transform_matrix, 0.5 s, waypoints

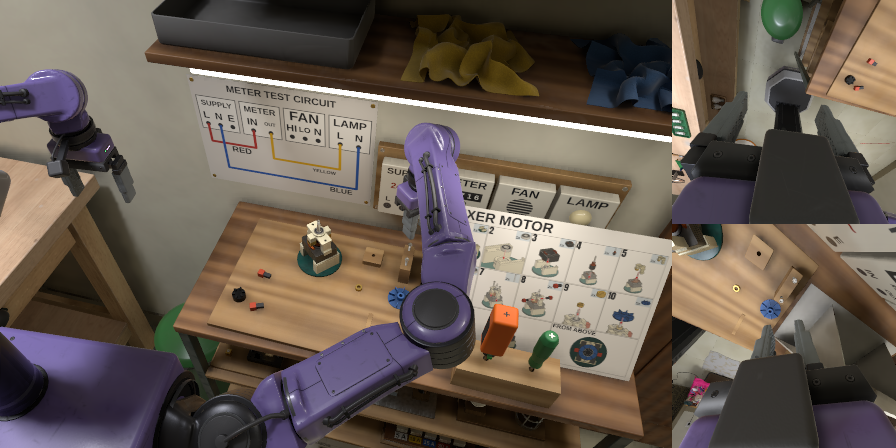R 555 -464 196, 0 0 -100, 63 -78 0, 29. L 465 135 294, 0 0 -100, 0 -100 0, 94. Base. Camera -128 -403 947, 66 10 -74, 16 -99 0
right matrix: 0.777 0.629 -0.003 0.555 0.629 -0.777 0.000 -0.464 -0.003 -0.002 -1.000 0.196; gripper: 0.029
left matrix: 1.000 0.000 0.000 0.465 0.000 -1.000 0.000 0.135 0.000 0.000 -1.000 0.294; gripper: 0.094
base: 0.000 0.000 0.000

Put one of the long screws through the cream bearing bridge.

right matrix: 0.778 0.629 -0.003 0.555 0.629 -0.778 -0.001 -0.459 -0.003 -0.001 -1.000 0.172; gripper: 0.025
